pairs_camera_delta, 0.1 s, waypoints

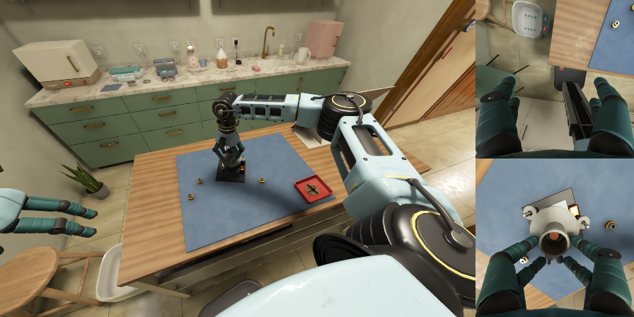R -36 -10 641, 0 68 73, 92 28 -26, 43, tips 19 -30 131, 19 30 131, -19 22 130, -19 -22 130. L -329 138 266, 0 69 73, 88 -34 33, 112, tips 19 66 131, 19 -66 131, -19 -66 131, -19 66 131. Base. Head -28 47. Camera 584, 0 -69 -73

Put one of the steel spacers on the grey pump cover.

R: position x=-2 y=-8 z=-10 rotation rx=+0.0 ry=+0.3 rz=+0.4 grip=+5 thumb thumb_x=+0 thumb_y=-2 thumb_z=+0 index index_x=+0 index_y=+2 index_z=+0 middle middle_x=+0 middle_y=+9 middle_z=+1 ring ring_x=+0 ring_y=-9 ring_z=+1 | L: position x=+0 y=+0 z=+1 | base forward=+0 left=+0 turn_left=+0.0 | head pan=+0.2 tilt=+0.0
